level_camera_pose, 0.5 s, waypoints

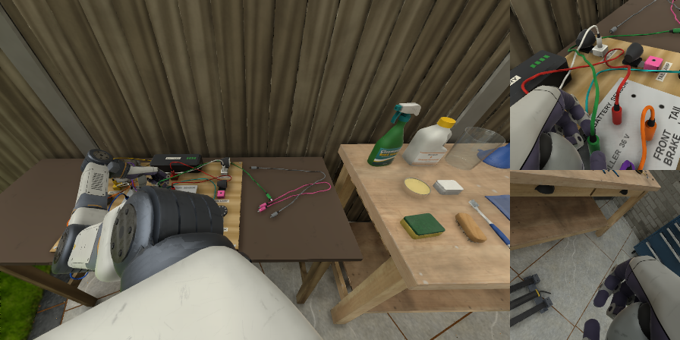R 538 356 -304, 0 100 0, 85 0 52, 6, tips 18 32 106, 18 62 108, 7 44 74, -10 40 66, -22 39 59. L -363 584 498, 39 88 -28, -61 2 -79, 9, tips 17 -30 107, 18 -64 108, 6 -44 74, -10 -40 66, -21 -39 59. Base. Head 58 43. Camera 1448, 0 69 73, 100 0 0
R635589174500600500585500552006t500500500i500500500m500500500r500500500l500500500 L409646375539588472439502421009t500500500i500500500m500500500r500500500l500500500 B500500500 E500500

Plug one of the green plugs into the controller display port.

R634589174500600500585500552007 L409646375539588472439502421001t500494500i500506500l500499499 E499500
